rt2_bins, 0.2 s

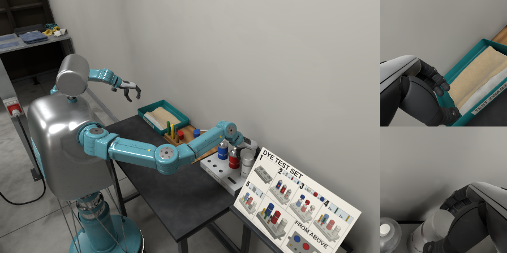R 635 -546 146, 8 8 -99, 79 -62 2, 61, tips 15 9 124, 21 85 125, 4 85 126. L 460 230 191, 14 -1 -99, -99 9 -14, 33, tips 15 -23 124, 21 -71 125, 4 -71 125. Base. Camera -149 -1219 1038, 47 67 -57, 80 -60 -4

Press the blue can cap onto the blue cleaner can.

0 128 128 137 128 128 128 95 128 128 128 128 128 128 128 128 128 128 128 128 128 128 128 167 128 128 128 128 128 128 128 128 128 128 128 128
